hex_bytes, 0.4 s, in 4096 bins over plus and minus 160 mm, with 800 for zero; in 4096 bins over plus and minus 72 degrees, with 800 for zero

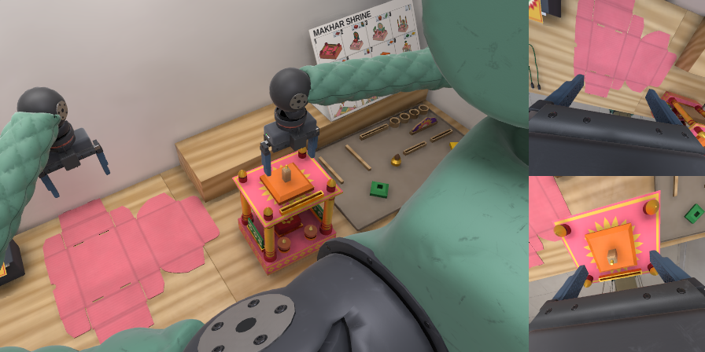R 32 735 714, -1 100 0, 88 0 47, 110. L -455 725 661, 0 100 0, 83 0 56, 110. Base. Camera 1043, -3 74 67, 100 4 0

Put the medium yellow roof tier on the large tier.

7F8C3F76380480686D3587F98087F9800800800000800800800
